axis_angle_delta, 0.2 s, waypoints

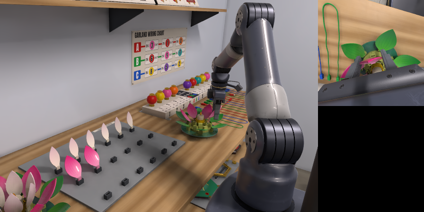R 370 -410 88, 1 1 -100, -50 87 0, 51. Base. Camera -26 664 525, 51 -79 -34, -83 -56 4

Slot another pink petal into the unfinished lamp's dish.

position: -0.1 0.0 -0.2; rotation: 0.45 -0.89 0.00 0.5; gripper: 4.6
base: 0.0 0.0 0.0
